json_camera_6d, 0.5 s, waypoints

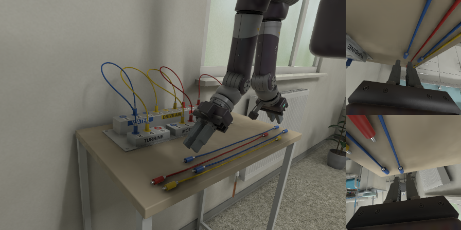R 414 14 842, 51 57 64, -62 -27 74, 18. L 52 79 559, -59 77 -23, 63 27 -72, 18. Base. Camera 284, 6 -95 -30
{"right": {"position": [0.414, 0.014, 0.842], "rotation": [-0.592, 0.776, -0.215, -0.621, -0.270, 0.735], "gripper": 0.018}, "left": {"position": [0.052, 0.079, 0.559], "rotation": [0.494, 0.579, 0.649, 0.635, 0.269, -0.724], "gripper": 0.018}, "base": [0.000, 0.000, 0.000]}

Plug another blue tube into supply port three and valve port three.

{"right": {"position": [0.414, 0.041, 0.848], "rotation": [-0.596, 0.772, -0.222, -0.627, -0.275, 0.729], "gripper": 0.018}, "left": {"position": [0.050, 0.105, 0.565], "rotation": [0.508, 0.579, 0.638, 0.624, 0.263, -0.736], "gripper": 0.018}, "base": [0.000, 0.000, 0.000]}
